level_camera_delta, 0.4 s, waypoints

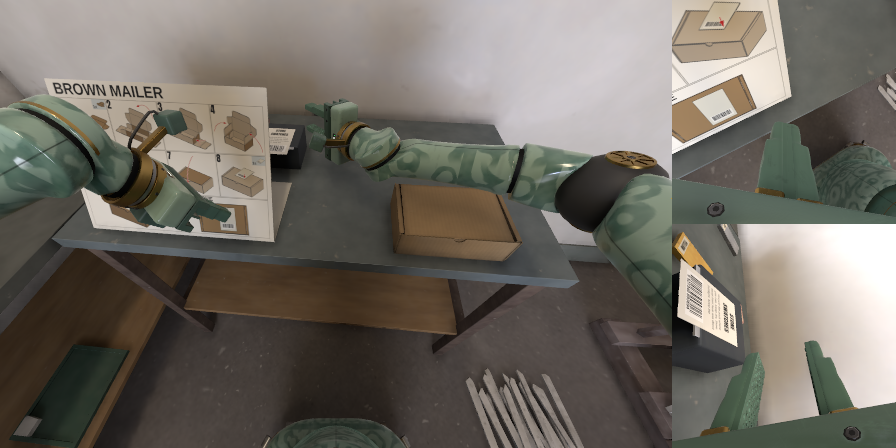R -52 291 526, -63 10 77, 1 -99 14, 35. L -193 322 277, 35 87 36, 72 -1 -69, 0. Base. Head 0 52. Camera 465, 0 78 62, 100 0 0

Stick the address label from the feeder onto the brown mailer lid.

R440591486500501500500 L500500500500500500501 B500500500 E500500
